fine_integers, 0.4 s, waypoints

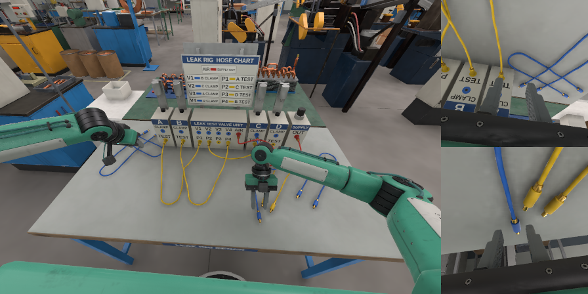R 423 -122 863, -54 -3 -84, 5 -100 0, 34. L 573 377 1007, 50 -1 -87, 1 100 0, 35. Base. Camera 136 7 1462, 70 5 -71, 7 -100 0
42260,-12169,86328,29966,809,-8862,3405,57332,37677,100712,133,26181,-68,3455,0,0,0

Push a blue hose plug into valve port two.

40338,-12464,83486,29837,824,-9339,3406,57337,37680,100712,135,26183,-62,3455,1,0,-2
